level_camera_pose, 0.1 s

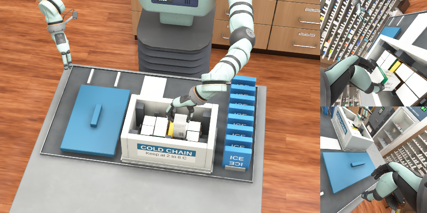R -339 1376 1381, 0 100 0, 28 0 -96, 48, tips 13 9 104, 18 69 105, 3 69 105. L 68 1390 1122, -4 99 -16, 99 1 -16, 37, tips 12 -14 104, 18 -63 105, 3 -63 105. Base. Camera 1579, 0 76 65, 100 0 0
R415844595500600500528500404048t500500500i500500500m500500500 L517848531496599484599501484037t500500500i500500500m500500500 B500500500

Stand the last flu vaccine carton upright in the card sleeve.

L517849531497599484599501484022t501489498i500508499m500505499
